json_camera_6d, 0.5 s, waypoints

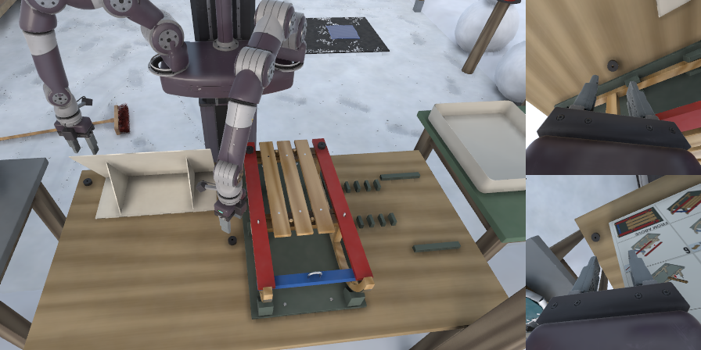R -594 -88 1134, -3 67 75, 100 8 -3, 52. L -96 143 1042, -3 67 74, 50 -63 59, 52. Base. Camera 994, 3 -67 -74
{"right": {"position": [-0.594, -0.088, 1.134], "rotation": [0.075, -0.743, 0.665, 0.997, 0.076, -0.027], "gripper": 0.052}, "left": {"position": [-0.096, 0.143, 1.042], "rotation": [-0.864, -0.389, 0.319, 0.503, -0.634, 0.588], "gripper": 0.052}, "base": [0.000, 0.000, 0.000]}

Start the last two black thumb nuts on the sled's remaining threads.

{"right": {"position": [-0.659, -0.034, 1.217], "rotation": [-0.256, -0.728, 0.636, 0.966, -0.165, 0.199], "gripper": 0.052}, "left": {"position": [-0.099, 0.193, 1.096], "rotation": [-0.862, -0.391, 0.322, 0.506, -0.625, 0.595], "gripper": 0.052}, "base": [0.000, 0.000, 0.000]}
